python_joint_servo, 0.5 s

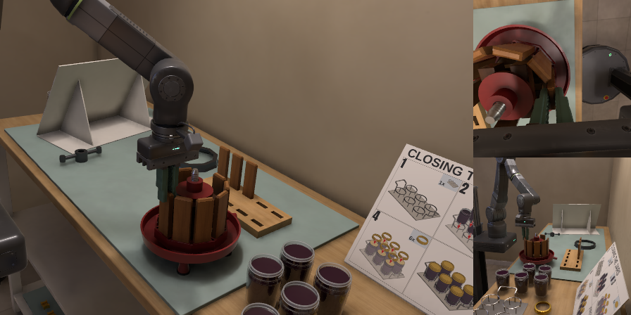R joints 32 29 96 -1 55 58, 391 -289 168, 0 -1 -100, -100 0 0, 9. Torso joints 521. Base. Camera -44 -929 600, 63 66 -40, 75 -66 10
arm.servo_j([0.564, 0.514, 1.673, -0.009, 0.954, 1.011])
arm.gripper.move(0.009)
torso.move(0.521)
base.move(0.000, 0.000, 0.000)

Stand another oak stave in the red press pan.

arm.servo_j([0.564, 0.515, 1.674, -0.009, 0.951, 1.011])
arm.gripper.move(0.022)
